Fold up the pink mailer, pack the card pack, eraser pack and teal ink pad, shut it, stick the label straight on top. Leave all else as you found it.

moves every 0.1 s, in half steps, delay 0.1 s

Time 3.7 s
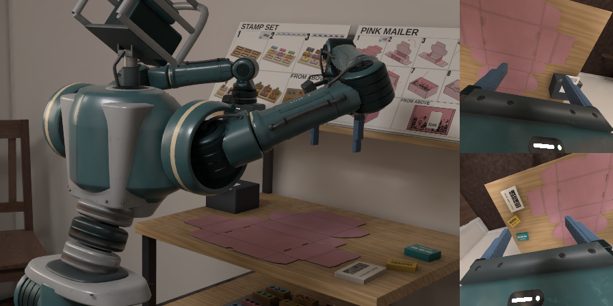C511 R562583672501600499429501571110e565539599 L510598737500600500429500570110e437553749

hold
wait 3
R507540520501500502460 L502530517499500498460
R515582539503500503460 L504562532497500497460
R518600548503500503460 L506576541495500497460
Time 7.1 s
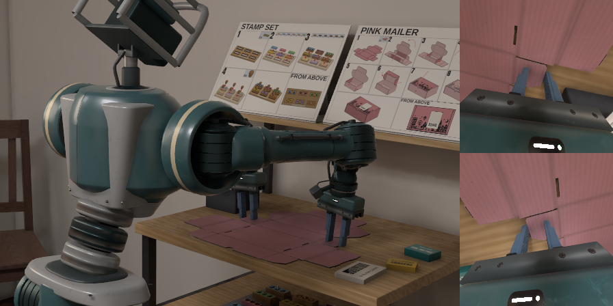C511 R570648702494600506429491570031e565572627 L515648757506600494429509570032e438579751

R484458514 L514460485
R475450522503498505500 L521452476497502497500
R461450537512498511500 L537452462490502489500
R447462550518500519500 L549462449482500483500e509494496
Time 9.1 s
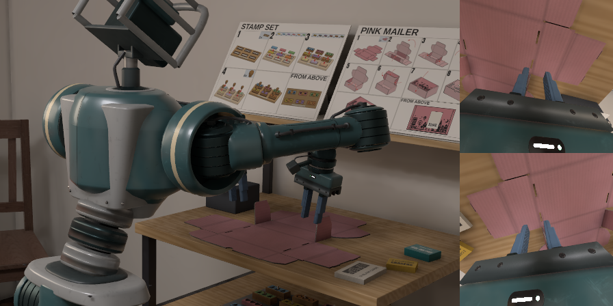C511 R551633689490599511430485570030e569561611 L502633737511599490429515569030e423571755

R453528405495498497500 L403530454503502505500
R456532408495500497500 L408534455503500505500
R466552427497500497500 L427554464
R478570451e503520480 L450568477501500502500
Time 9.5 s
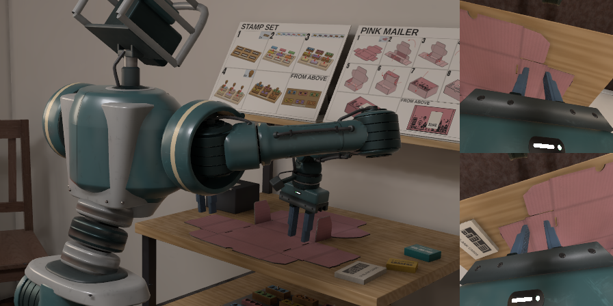C511 R541641670493599508429489570030e571563599 L483641728509599493429511570030e408575755

R490562477498500499500e503518497 L476560488
R496540493 L493540496
R500520500 L500520500
hold
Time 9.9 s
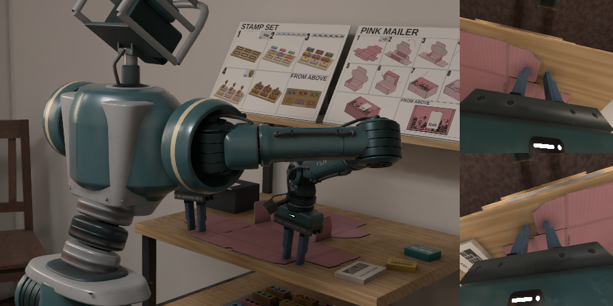C511 R540649667493599508429490570030e571566599 L480649726508599493429510570030e407578755

hold
hold
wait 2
R487502509 L509504490
R475498516499502502500 L517498482498502499500
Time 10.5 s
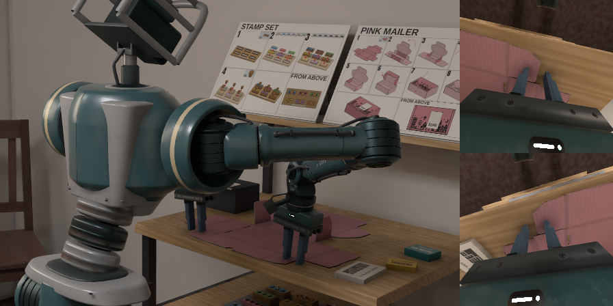C511 R540649667494600507429491570031e571566600 L480650726507600494429510570031e408578755

R475498516501502502500 L518498480
R489498510 L511498490
R494498507 L506498493
hold
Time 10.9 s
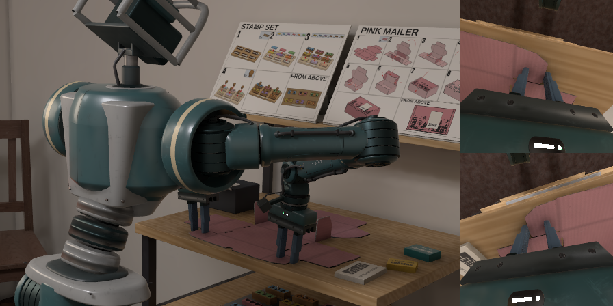C511 R536649669493600507430491571031e571566603 L482649723506600493430509570032e411578755

R494496507 L506496493
R494492507 L506492493
R494482507 L506482493
R492470508 L508470492
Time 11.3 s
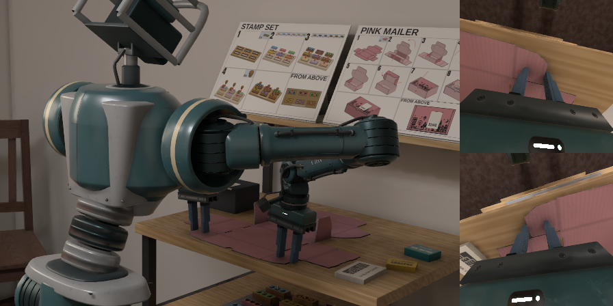C511 R536649669494600506430491571032e571566603 L482649723506600494429509570032e411577755

R486458515 L514460485
R477452523 L523452477
R463452538512498511500 L537452462488500489500
R451462551520498520500 L549462449480502480500
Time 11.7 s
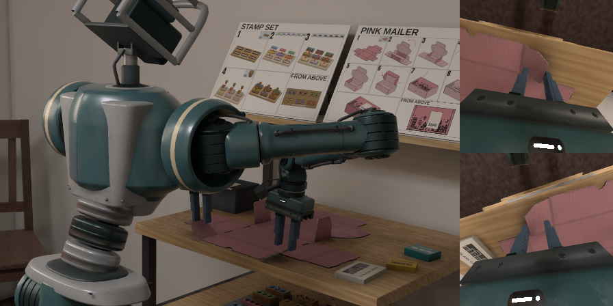C511 R534639672493600507430490571032e570562605 L485639721507600493429510570032e414574755

R443490558525500523500e498512514 L557490441475502477500e519510499
R443520558524500525500 L557520442475500477500
R457550545522500525500 L543550455475500479500
R476570527517500521500 L526570474478500482500
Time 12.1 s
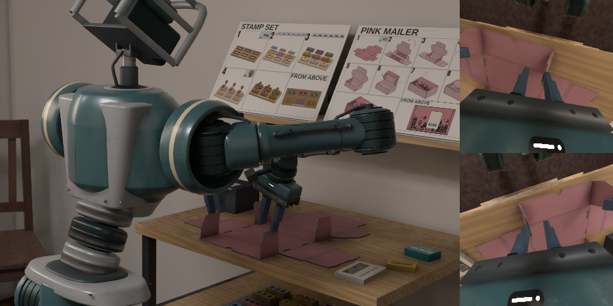C511 R522634683478594524433467567029e570566607 L497634709524595478433533567029e417578755

R487554517513500514500 L518556486485500486500
R492528506 L506530493
R498518501 L503518497
R502502501 L499502502501500502500
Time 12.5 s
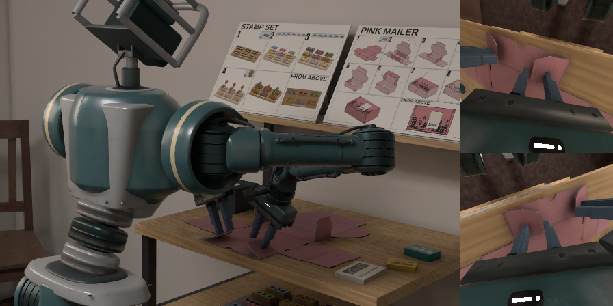C511 R519645686471591530436458564030e570573607 L499646706530591470436542564030e416584754

R515462491492500492500 L492462516510500509500
R531428483482500481500 L483426533518500517500
R557428482477498477500 L482426559524500521500
R583448485478498480500e497450497 L484448583522500520500e507450506
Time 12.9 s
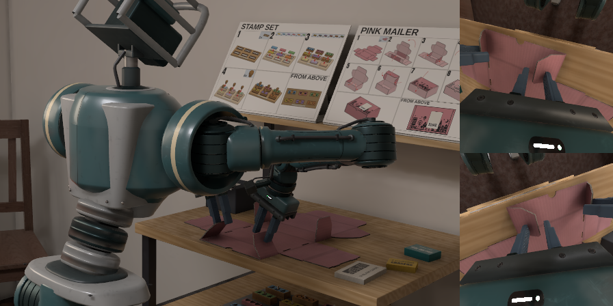C511 R524636683479595522433470567030e570564607 L497636711522595479433531567030e417576755

R598476480483500485500e499470479 L483476597516500517500e487468503
R601500471488500489500 L474500601512500511500e468486502
R598518466494500492500 L466518599506500508500
R597524463495500495500 L464526596505500505500
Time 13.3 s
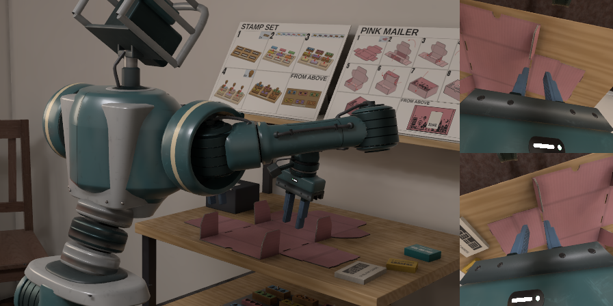C511 R545632678489599511430484570030e570561600 L491632732511599489430516570030e411572755

R593528460495500495500 L463528594505500503500
R591534462 L461532591505500503500
R572552471497500497500e501516480 L471552571503500503500
R549570480e502522501 L483570549
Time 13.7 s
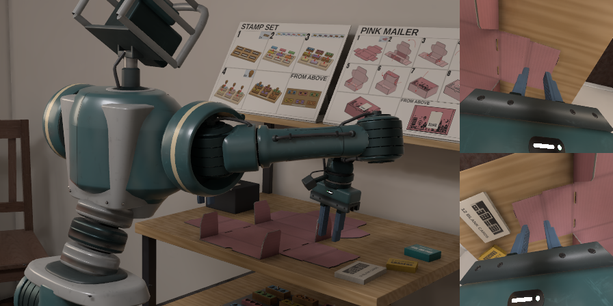C511 R565639670492599508430488570030e571565593 L483639752508599492430512570030e404575755

R523562492499500498500 L491562525
R507542498 L497540505502500501500
R499518502 L501518498
hold
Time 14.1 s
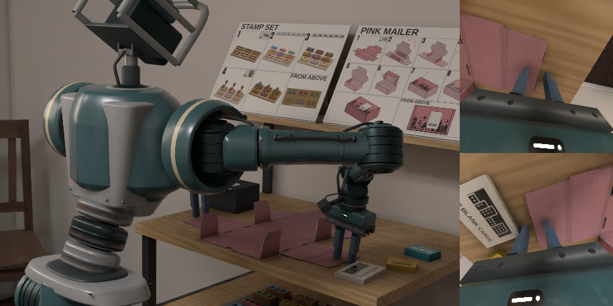C511 R570649668493599507429490570030e571568595 L481650757508599493430510571031e405577755

hold
hold
hold
hold
R490502506 L509502490
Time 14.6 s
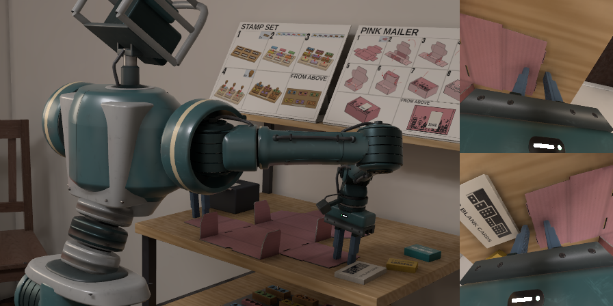C511 R570650668493600507429491570030e571568595 L481650757507600493430510571030e405577755

R483498510 L515500483
R480498511501502502500 L515498481
R487498509502502501500 L509498488
hold
